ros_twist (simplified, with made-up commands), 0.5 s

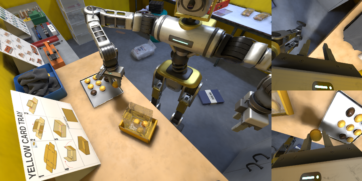R 368 -216 142, -1 -1 -100, 30 -95 0, 36. L 287 341 212, 0 0 -100, 99 16 0, 44. Base. Camera 669 180 689, -47 -40 -79, -60 80 -4

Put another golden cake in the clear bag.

right_twist: {linear: {x: 0.086, y: 0.205, z: 0.086}, angular: {x: 0.00, y: -0.01, z: -0.21}}
right_gripper: {position: 0.036}
left_twist: {linear: {x: 0.000, y: 0.000, z: 0.000}, angular: {x: 0.00, y: 0.00, z: 0.00}}
left_gripper: {position: 0.044}
cmd_vel: {linear: {x: 0.000, y: 0.000}, angular: {z: 0.000}}
